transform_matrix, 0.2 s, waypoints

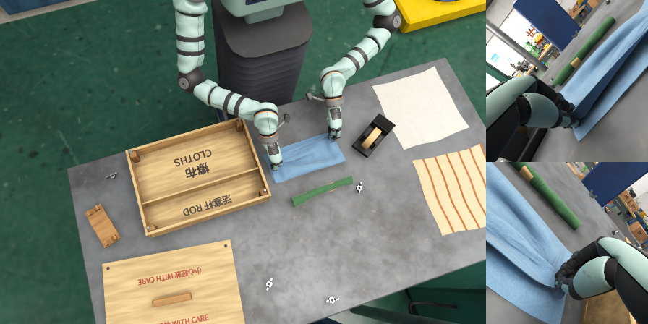R 508 -122 866, 4 -1 -100, 100 -4 4, 0, tips 13 37 102, 18 45 104, 3 46 105. L 476 105 867, 31 -3 -95, -94 10 -31, 0, tips 12 -36 106, 19 -44 106, 3 -41 106. Base. Camera 849 -361 2091, -29 10 -95, 31 95 1
right matrix: 0.036 0.998 0.044 0.508 0.999 -0.036 -0.005 -0.122 -0.004 0.045 -0.999 0.866; gripper: 0.000; thumb: 0.013 0.037 0.102; index: 0.018 0.045 0.104; middle: 0.003 0.046 0.105
left matrix: -0.103 -0.945 0.311 0.476 -0.995 0.097 -0.033 0.105 0.001 -0.312 -0.950 0.867; gripper: 0.000; thumb: 0.012 -0.036 0.106; index: 0.019 -0.044 0.106; middle: 0.003 -0.041 0.106
base: 0.000 0.000 0.000

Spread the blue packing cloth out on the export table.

right matrix: 0.036 0.998 0.044 0.505 0.999 -0.036 -0.005 -0.123 -0.003 0.044 -0.999 0.866; gripper: 0.024; thumb: 0.012 0.017 0.104; index: 0.018 0.061 0.105; middle: 0.003 0.060 0.105
left matrix: -0.103 -0.945 0.310 0.474 -0.995 0.097 -0.034 0.105 0.002 -0.312 -0.950 0.868; gripper: 0.019; thumb: 0.012 -0.019 0.105; index: 0.018 -0.059 0.106; middle: 0.003 -0.059 0.105
base: 0.000 0.000 -0.001
